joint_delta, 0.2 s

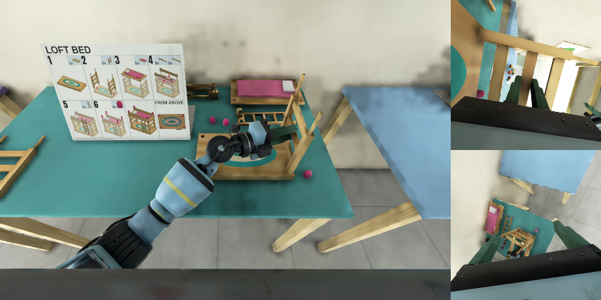R joints 139 69 -61 120 -86 115 109, 424 -365 409, 46 -12 -88, -78 -53 -34, 110. L joints 60 -2 -42 81 -97 32 30, 549 -182 124, 30 -95 0, 0 0 100, 21. Torso joints 371. Base. Head 0 53. Camera 201 0 505, 60 0 -80, 0 -100 0

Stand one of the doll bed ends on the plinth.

L500500500500501500499519 E500500
